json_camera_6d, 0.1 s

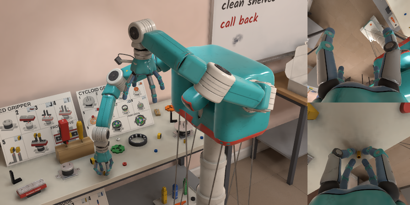R -244 338 1825, 1 89 45, 60 35 -72, 27, tips 0 -20 123, 20 0 123, 0 20 123, -20 0 123. L -33 -37 1272, 1 89 45, -50 -39 78, 126, tips 0 73 123, 73 0 123, 0 -73 123, -73 0 123. Base. Camera 1151, -1 -89 -45
{"right": {"position": [-0.244, 0.338, 1.825], "rotation": [0.803, -0.278, 0.528, 0.596, 0.355, -0.720], "gripper": 0.027, "thumb": [0.000, -0.020, 0.123], "index": [0.020, 0.000, 0.123], "middle": [0.000, 0.020, 0.123], "ring": [-0.020, 0.000, 0.123]}, "left": {"position": [-0.033, -0.037, 1.272], "rotation": [-0.866, 0.237, -0.439, -0.499, -0.387, 0.775], "gripper": 0.126, "thumb": [0.000, 0.073, 0.123], "index": [0.073, 0.000, 0.123], "middle": [0.000, -0.073, 0.123], "ring": [-0.073, 0.000, 0.123]}, "base": [0.000, 0.000, 0.000]}

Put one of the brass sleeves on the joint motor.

{"right": {"position": [-0.244, 0.345, 1.829], "rotation": [0.803, -0.277, 0.528, 0.596, 0.355, -0.720], "gripper": 0.027, "thumb": [0.000, -0.020, 0.123], "index": [0.021, 0.000, 0.124], "middle": [0.000, 0.021, 0.123], "ring": [-0.021, 0.000, 0.124]}, "left": {"position": [-0.034, -0.037, 1.272], "rotation": [-0.866, 0.238, -0.439, -0.499, -0.387, 0.775], "gripper": 0.126, "thumb": [0.000, 0.073, 0.123], "index": [0.073, 0.000, 0.123], "middle": [0.000, -0.073, 0.123], "ring": [-0.073, 0.000, 0.123]}, "base": [0.000, 0.000, 0.000]}
